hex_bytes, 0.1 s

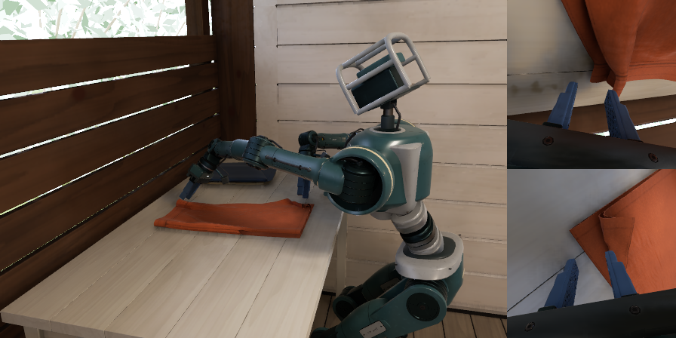R 164 557 1530, -15 84 -53, -49 -53 -70, 36. L -261 551 1527, -60 79 -10, -27 -32 -91, 36. Base. Camera 1395, -1 29 96, 100 3 0

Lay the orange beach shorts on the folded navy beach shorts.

7F67B77A58857EA82CA3B7F17B17BA8567FE7C1A71800800800
